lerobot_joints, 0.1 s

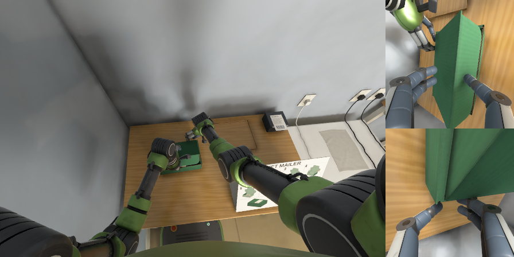R joints -14 28 38 -16 -56 -81, 604 -49 59, 5 48 -88, -30 85 44, 26, tips 0 -22 145, 12 21 147, -12 22 147. L joints -24 -5 99 13 -99 22, 454 33 162, 51 -19 -84, -86 -4 -51, 50, tips 0 35 146, 12 -32 146, -12 -32 146. Torso joints 833. Base. Camera 100 -7 1023, 51 -5 -86, -10 -99 0
{"right_j1.pos": -14.3, "right_j2.pos": 27.7, "right_j3.pos": 38.3, "right_j4.pos": -16.0, "right_j5.pos": -56.3, "right_j6.pos": -80.6, "right_grip.pos": 21, "right_thumb_x.pos": 0.0, "right_thumb_y.pos": -22.1, "right_thumb_z.pos": 145.4, "right_index_x.pos": 11.5, "right_index_y.pos": 20.8, "right_index_z.pos": 146.6, "right_middle_x.pos": -11.5, "right_middle_y.pos": 21.6, "right_middle_z.pos": 146.6, "left_j1.pos": -24.3, "left_j2.pos": -5.0, "left_j3.pos": 99.4, "left_j4.pos": 12.9, "left_j5.pos": -98.5, "left_j6.pos": 21.5, "left_grip.pos": 40, "left_thumb_x.pos": 0.0, "left_thumb_y.pos": 35.2, "left_thumb_z.pos": 145.7, "left_index_x.pos": 11.5, "left_index_y.pos": -32.0, "left_index_z.pos": 146.3, "left_middle_x.pos": -11.5, "left_middle_y.pos": -32.0, "left_middle_z.pos": 146.4, "t1.pos": 833.0, "forward.pos": 0.0, "left.pos": 0.0, "turn_left.pos": 0.0}

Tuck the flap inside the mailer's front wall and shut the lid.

{"right_j1.pos": -14.4, "right_j2.pos": 27.7, "right_j3.pos": 38.2, "right_j4.pos": -16.1, "right_j5.pos": -56.2, "right_j6.pos": -80.6, "right_grip.pos": 21, "right_thumb_x.pos": 0.0, "right_thumb_y.pos": -21.8, "right_thumb_z.pos": 145.4, "right_index_x.pos": 11.5, "right_index_y.pos": 22.3, "right_index_z.pos": 147.3, "right_middle_x.pos": -11.5, "right_middle_y.pos": 21.7, "right_middle_z.pos": 146.6, "left_j1.pos": -23.8, "left_j2.pos": -4.0, "left_j3.pos": 97.9, "left_j4.pos": 12.7, "left_j5.pos": -97.9, "left_j6.pos": 20.9, "left_grip.pos": 38, "left_thumb_x.pos": 0.0, "left_thumb_y.pos": 33.0, "left_thumb_z.pos": 145.7, "left_index_x.pos": 11.5, "left_index_y.pos": -32.1, "left_index_z.pos": 146.3, "left_middle_x.pos": -11.5, "left_middle_y.pos": -32.0, "left_middle_z.pos": 146.4, "t1.pos": 832.8, "forward.pos": 0.0, "left.pos": 0.0, "turn_left.pos": 0.0}
